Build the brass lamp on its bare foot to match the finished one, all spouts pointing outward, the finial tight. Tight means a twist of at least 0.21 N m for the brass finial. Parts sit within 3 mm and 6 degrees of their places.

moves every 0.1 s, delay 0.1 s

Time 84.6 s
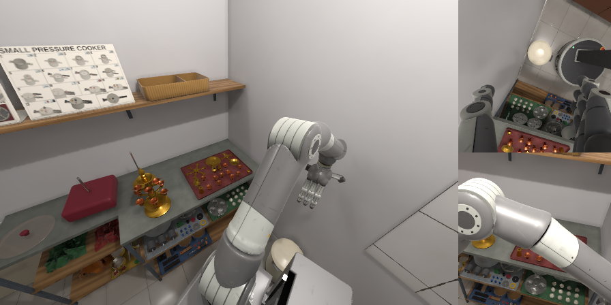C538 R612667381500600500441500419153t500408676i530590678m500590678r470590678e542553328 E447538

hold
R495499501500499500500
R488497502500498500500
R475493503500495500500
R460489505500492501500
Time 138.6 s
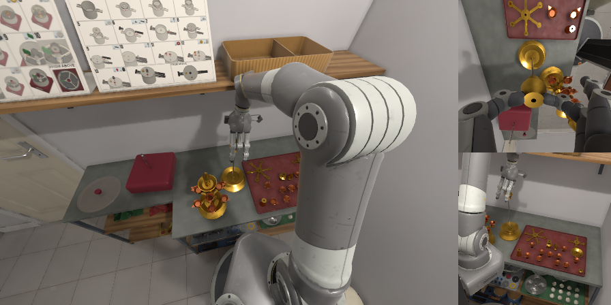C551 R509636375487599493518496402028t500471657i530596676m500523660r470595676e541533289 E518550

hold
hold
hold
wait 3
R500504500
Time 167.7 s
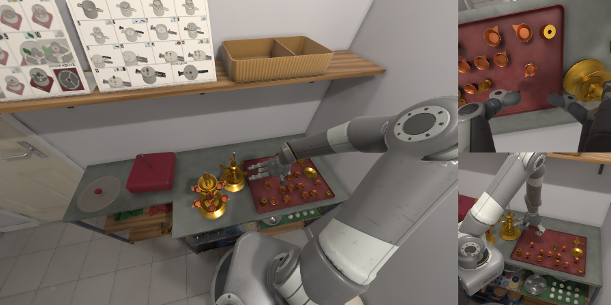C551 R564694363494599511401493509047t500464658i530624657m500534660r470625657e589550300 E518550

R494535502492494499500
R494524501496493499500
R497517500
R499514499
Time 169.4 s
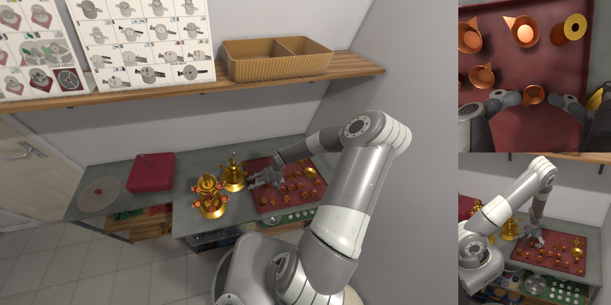C551 R563720363495600499400495498047t500464658i530624657m500534660r470625657e590567317 E518550

hold
hold
Rt500503500m500496500
Rt500504500m500495500
Rm500495500
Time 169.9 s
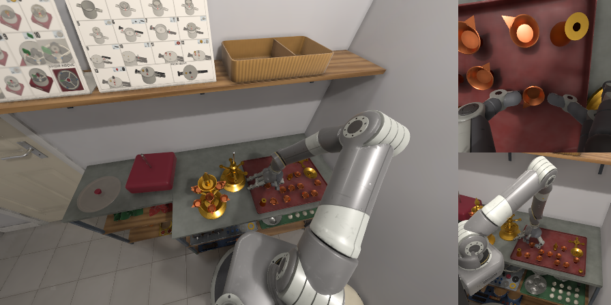C551 R563720363495600500400495498042t500466658i530624657m500531660r470625657e590567317 E518550

Rt500506500m500495500
Rm500495500
Rt500504500m500495500
Rt500500499m500497499
Rt500501498i500495504m500495497r500497503
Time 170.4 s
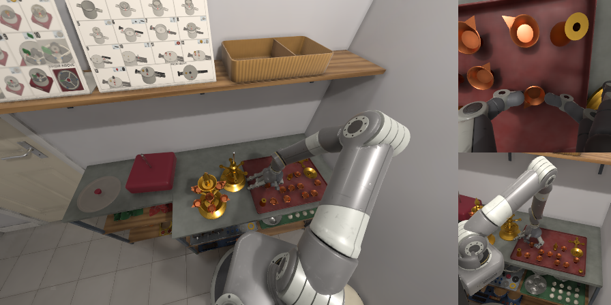C551 R563720363495600500400495498035t500470658i530624657m500527661r470625657e590567317 E518550

R500500500i500493506r500495504
R500494500t500503499i500492506m500495498r500494505
R500485500i500493505r500495504
R499469499500503500500t500503500i500493505m500496499r500494505
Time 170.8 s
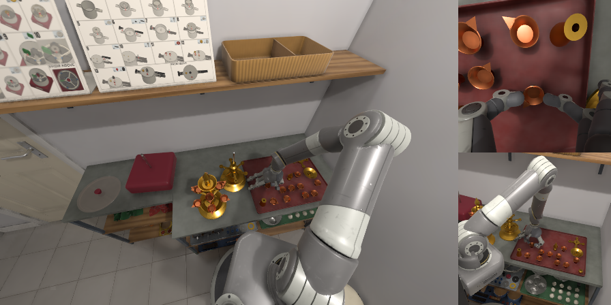C551 R563718363495600500400495498032t500470657i530617663m500525659r470619662e590565315 E518550

R497455497499508500500t500504499i500494504m500495498r500493505e501471474
R491444493498522501500t500505499i500494504m500493498r500494504
R484441489497536501500i500493504r500495503
R476444486496545501500t500506498i500493504m500491497r500493504
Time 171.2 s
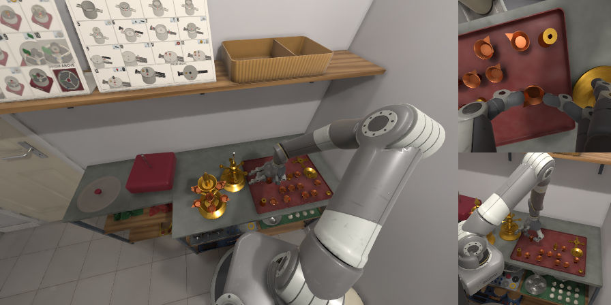C551 R560697361494600500403494522031t500470658i530609668m500525659r470612667e586549302 E518550

R470451484496551501500t500507497i500493504m500490496r500492505
R468458484496553502500i500494504r500492505
R466464485497553503500i500494503r500492505
R465470488498550502500i500493503r500494503
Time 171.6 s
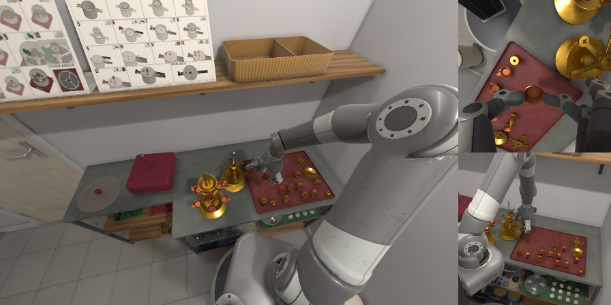C551 R547677354493600501446495584031t500470658i530601673m500525660r470603673e570534287 E518550

R466475490498547501500
R467480493499544501500
R469484496499541501500i500498501r500497501
R470487497499539501500
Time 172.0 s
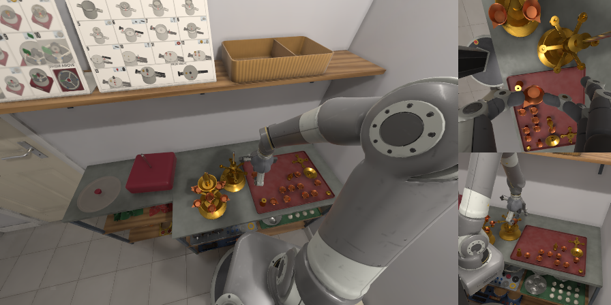C551 R532666350493600505514496599031t500470658i530596675m500525660r470598675e557528278 E518550

R471490500499537500500
R470493502499536500500
R471495503499536500500
R471499505499536500500
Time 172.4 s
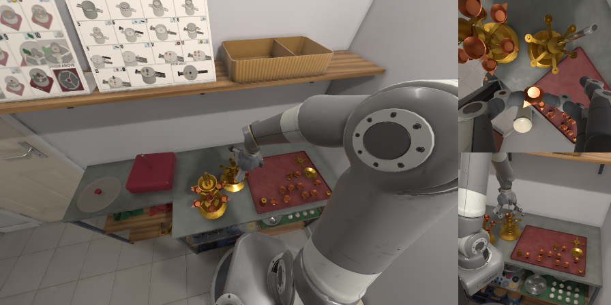C551 R519662350497600506566497575031t500470658i530595676m500525660r470595676e550528278 E518550

R471502508499535500500
R471506510498535500500
R470513514498537500500e485514530
R468519518497538500500
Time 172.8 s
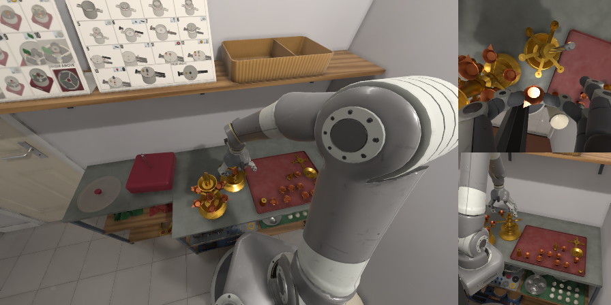C551 R507664354500600504595498530031t500470658i530594676m500525660r470595676e543532288 E518550

R471527519498535500500
R478536518498528500500
R487535513499518501500
R495526506
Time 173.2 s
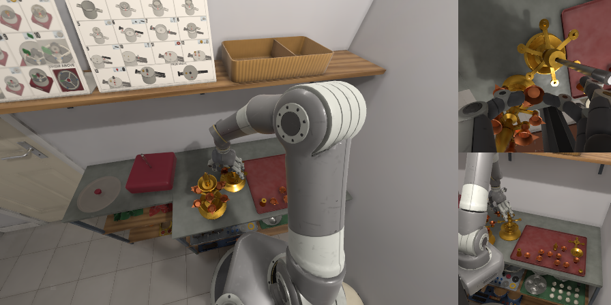C551 R495678362502600499598498482031t500470658i530594676m500525660r470595676e534542303 E518550

R500513501
R500504499501500500500
hold
hold
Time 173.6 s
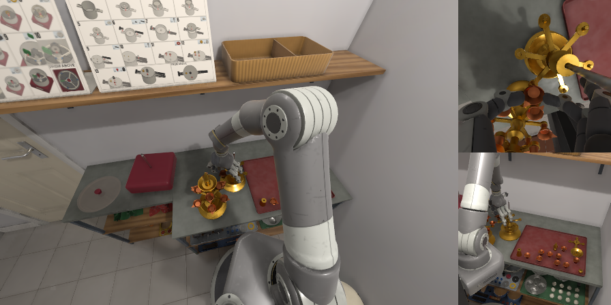C551 R494683363502600499598498479031t500470658i530594676m500525660r470595676e533544305 E518550

hold
hold
hold
hold
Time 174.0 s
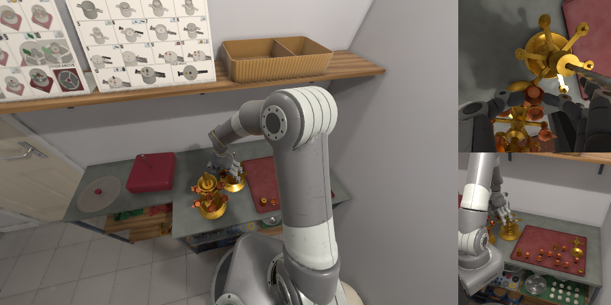C551 R494683362502600500598498479031t500470658i530594676m500525660r470595676e533544305 E518550

R501504500500502500500
R501509500500503500500
R500511500500502500500
R500510500
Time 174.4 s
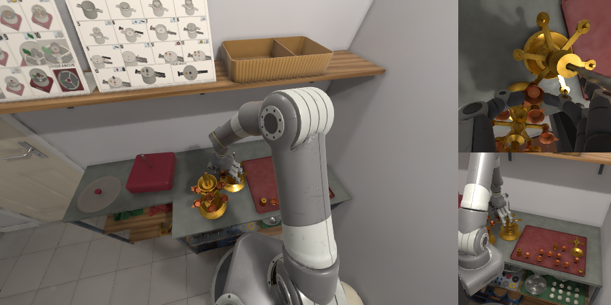C551 R494686362502600500597498476031t500471658i530594676m500525660r470595676e532546306 E518550

hold
R500501500
R500500500
hold
Rt500505498m500492497r500499500
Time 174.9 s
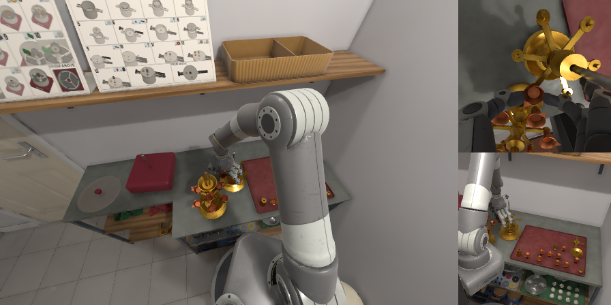C551 R494688363502600500597498476031t500470658i530594676m500525660r470595676e531546307 E518550

Rt500502499m500497499
R500499500t500499500m500501500r500501500
R500498500t500498500m500502500r500501500
R500498500t500496500m500504500
R500498500t500495500m500505500
R500497500t500494500i500513493m500507500r500514492
